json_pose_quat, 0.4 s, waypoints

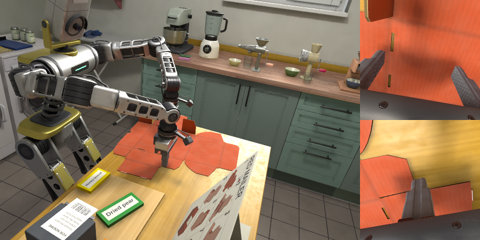R 549 -151 30, 0 1 -100, -3 -100 -1, 0. L 478 97 37, -1 0 -100, -3 -100 0, 100. Base. Camera 773 -940 648, -20 86 -47, 96 28 10
{"right": {"position": [0.549, -0.151, 0.030], "rotation": [0.003, -1.000, 0.013, 0.000], "gripper": 0.000}, "left": {"position": [0.478, 0.097, 0.037], "rotation": [0.002, -1.000, 0.014, 0.004], "gripper": 0.100}, "base": [0.000, 0.000, 0.000]}

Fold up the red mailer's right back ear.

{"right": {"position": [0.549, -0.150, 0.029], "rotation": [0.003, -1.000, 0.012, -0.001]}, "left": {"position": [0.477, 0.097, 0.005], "rotation": [0.001, -1.000, 0.014, 0.002]}}
